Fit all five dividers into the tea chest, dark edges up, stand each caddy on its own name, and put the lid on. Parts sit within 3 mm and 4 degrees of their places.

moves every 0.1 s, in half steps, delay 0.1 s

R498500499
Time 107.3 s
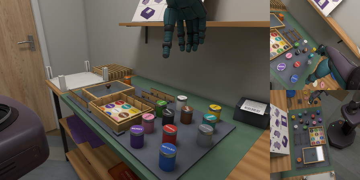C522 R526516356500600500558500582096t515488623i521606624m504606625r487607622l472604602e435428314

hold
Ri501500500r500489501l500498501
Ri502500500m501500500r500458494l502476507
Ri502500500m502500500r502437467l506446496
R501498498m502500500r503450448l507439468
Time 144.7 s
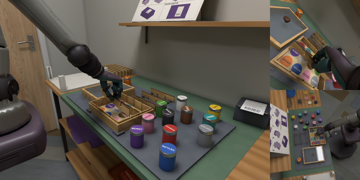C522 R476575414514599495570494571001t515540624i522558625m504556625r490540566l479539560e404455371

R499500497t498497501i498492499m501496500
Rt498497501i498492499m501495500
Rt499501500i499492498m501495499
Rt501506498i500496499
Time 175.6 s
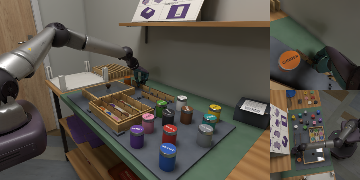C522 R507590500500600501578499563002t515539624i521556625m503555625r490540566l479539560e418512432

Ri500493498m502496499
hold
hold
hold
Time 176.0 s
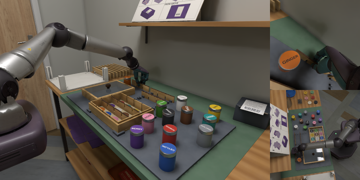C522 R507590500500600501578499563001t515539624i522555625m505555625r490540566l479539560e418512432

R499480497
R499462497
R499436497
R499424497499498502500
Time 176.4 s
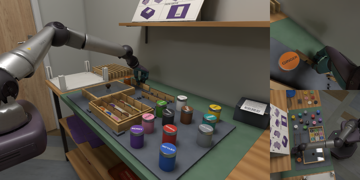C522 R507587500500600501578499563001t515539624i522555625m505555625r490540566l479539560e418511432

R500424500e494484494
R499436497e494494499
R499458497498500499500e493500500
R499476497e497500501
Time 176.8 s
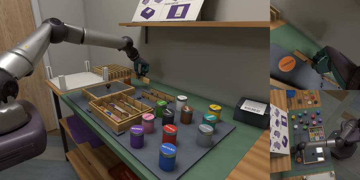C522 R507576500500600500577500564001t515539624i522555625m505555625r490540566l479539560e416507431

Re500500500
hold
hold
hold
R496486488502492501500
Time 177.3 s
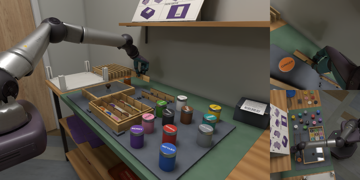C522 R507574500500600499577500564001t515539624i522555625m505555625r490540566l479539560e416507431

R489476477502482501500
R480468452503466499500
R469472432503452499500
R463480416504442498500
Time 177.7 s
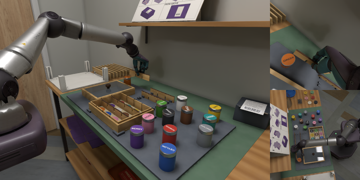C522 R505571496500600500570500572001t515539624i522555625m505555625r490540566l479539560e416502428

R457488410504434498500
R457494410502430497500
R457496410502428497500
R459498414502428497500
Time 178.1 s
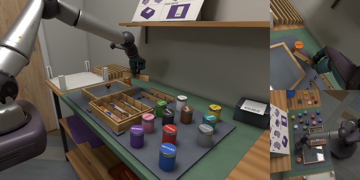C522 R499569483501600502541498591001t515539624i522555625m505555625r490540566l479539560e419484417

R459498414505428496500
R460498417504428498500
R461498415504428498500
R462498413504428498500
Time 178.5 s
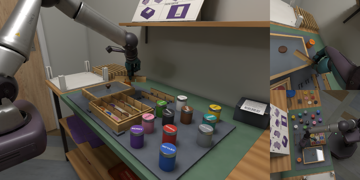C522 R492569469502600505503495600001t515539624i522555625m505555625r490540566l479539560e425475406

R461498410504428498500
R459498407503428499500
R457498403503428499500
R451500392503432499500
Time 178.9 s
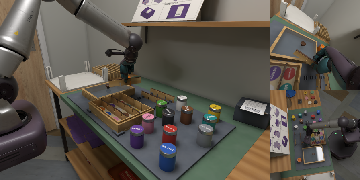C522 R486569456502600508464493593001t515539624i522555625m505555625r490540566l479539560e430472400

R449502384501438498500
R445512379500456500500
R449522384
R461532410
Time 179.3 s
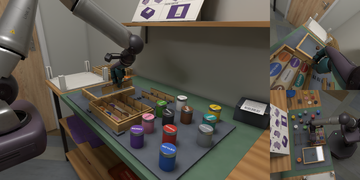C522 R478570439500600509437493577001t515539624i522555625m505555625r490540566l479539560e431468394

R474534439
R487528468
hold
hold
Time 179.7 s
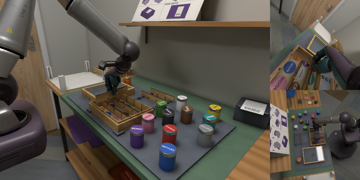C522 R473575429499600509435493576001t515539624i522555625m505555625r490540566l479539560e431466391

hold
hold
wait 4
R503504495
R504508493
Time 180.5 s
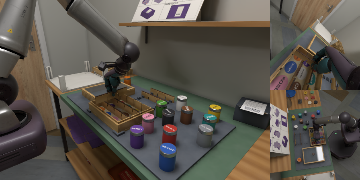C522 R473576429499600509435493576001t515539624i522555625m505555625r490540566l479539560e432467391

R503510495
R500510500
R500508500
R500506496
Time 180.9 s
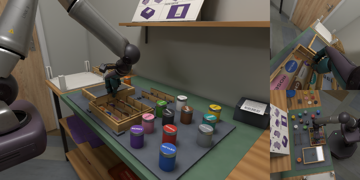C522 R474577429499600508435493576001t515539624i522555625m505555625r490540566l479539560e433467392

R499504497
R498504499
R498504499
R500506496
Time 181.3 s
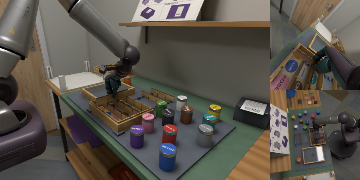C522 R474578429499600508435493576001t515539624i522555625m505555625r490540566l479539560e433468393

R499504497
R498504499
R498502499
R502502497
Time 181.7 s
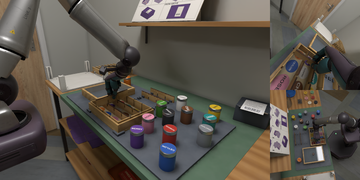C522 R474579429499600509435493576001t515539624i522555625m505555625r490540566l479539560e433468393

hold
R501500498
R498500499
hold
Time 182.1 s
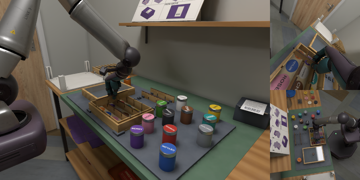C522 R474580429499600509435493576001t515539624i522555625m505555625r490540566l479539560e434469393

hold
hold
hold
R498500499499500497500
R497500498497500493500
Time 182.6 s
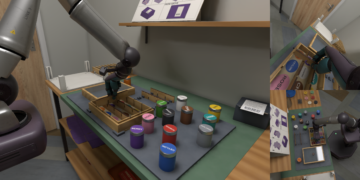C522 R474580429499600508435493576001t515539624i522555625m505555625r490540566l479539560e434469393

R494502499494500494500
R497504498493500496500
R498504499494500501500
R500504500
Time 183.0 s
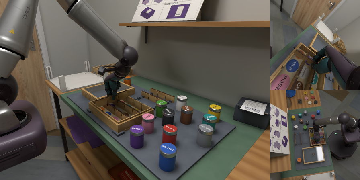C522 R473580429502600506435497576001t515539624i522555625m505555625r490540566l479539560e432468393

R501504498
R501504498
R501506498
R500508500
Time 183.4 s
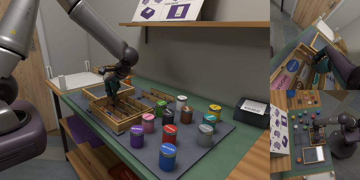C522 R473581429501600505435497576001t515539624i522555625m505555625r490540566l479539560e433469394

R498512499
R499514497
R501514498
R501514498
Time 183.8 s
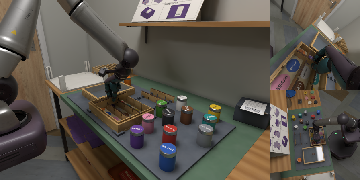C522 R473583429501600505435497576001t515539624i522555625m505555625r490540566l479539560e433470395

R499514497
R499514497
R501514498
R501514498
